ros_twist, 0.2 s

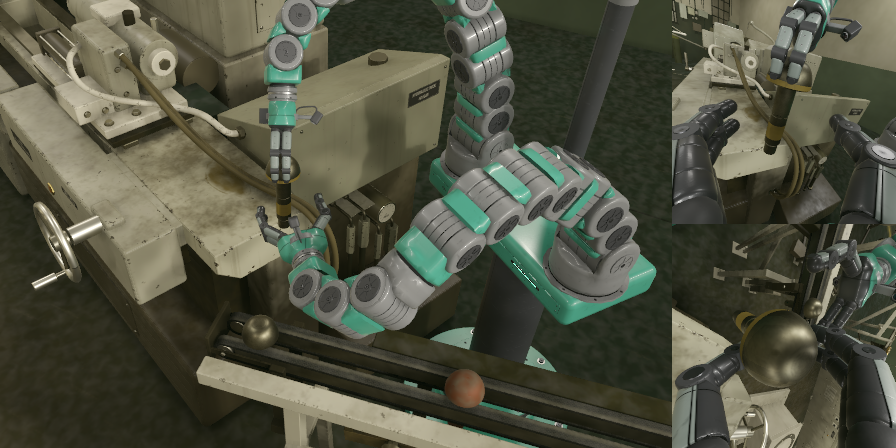R 627 -130 228, 26 53 -81, 32 74 59, 51, tips 0 -37 145, 12 32 147, -12 30 147. L 640 -52 202, -19 -98 0, -97 19 18, 98, tips 0 58 146, 12 -57 147, -12 -57 147. Camera 991 865 1066, -32 -66 -68, -90 43 1

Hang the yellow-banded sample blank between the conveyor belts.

right_twist: {linear: {x: 0.005, y: 0.125, z: 0.001}, angular: {x: -0.01, y: 0.06, z: -0.61}}
right_gripper: {position: 0.037}
right_thumb: {thumb_x: 0.000, thumb_y: 0.000, thumb_z: 0.000}
right_index: {index_x: 0.000, index_y: 0.000, index_z: 0.000}
right_middle: {middle_x: 0.000, middle_y: 0.000, middle_z: 0.000}
left_twist: {linear: {x: -0.006, y: 0.224, z: 0.019}, angular: {x: 0.10, y: 0.03, z: 0.32}}
left_gripper: {position: 0.100}
left_thumb: {thumb_x: 0.000, thumb_y: 0.000, thumb_z: 0.000}
left_index: {index_x: 0.000, index_y: 0.000, index_z: 0.000}
left_middle: {middle_x: 0.000, middle_y: 0.000, middle_z: 0.000}
